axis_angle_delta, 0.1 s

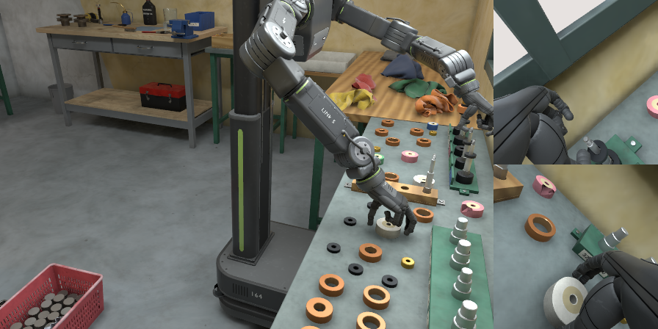R 434 -485 19, 1 0 -100, 100 -1 1, 69, tips 13 -2 104, 20 80 105, 5 80 106, -8 34 55, -18 33 50. L 612 -151 151, -4 -23 -97, -98 18 0, 26, tips 13 -13 91, 13 -66 92, 6 -37 61, -8 -35 53, -18 -32 49. Base. Camera 442 -1351 563, -35 83 -43, 92 39 0

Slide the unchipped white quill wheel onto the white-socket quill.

right position: 0.0 0.0 0.0; gripper: 6.9; thumb: 0.0 0.0 0.0; index: 0.0 0.0 0.0; middle: 0.0 0.0 0.0; ring: 0.0 0.0 -0.1; little: 0.0 0.0 -0.1
left position: 0.0 0.0 1.0; rotation: 0.20 0.97 -0.10 0.2; gripper: 2.6; thumb: 0.0 0.0 0.0; index: 0.0 0.0 0.0; middle: 0.0 0.0 0.1; ring: 0.0 0.0 0.1; little: 0.0 0.0 0.0
base: 0.0 0.0 0.0
